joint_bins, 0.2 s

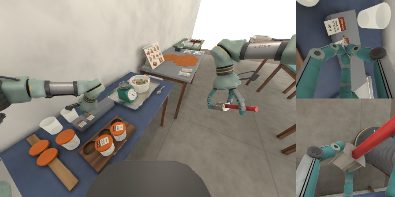R joints 128 40 -133 90 -111 130 46, 444 -371 1048, -36 -31 -88, -55 83 -7, 89, tips 0 -11 147, 68 41 144, -54 42 145. L joints 105 45 -117 106 -148 120 99, 509 376 923, 11 55 -83, 15 81 56, 0, tips 0 10 145, 6 -3 144, -6 -3 144. Torso joints 325. Base. Head 0 40. Camera 111 0 1369, 76 0 -65, 0 -100 0

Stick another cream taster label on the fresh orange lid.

128 128 128 128 128 128 128 134 128 128 128 128 128 128 128 128 128 137 145 123 148 126 147 143 0 128 126 127 126 129 127 130 129 127 128 128 128 128 128 128
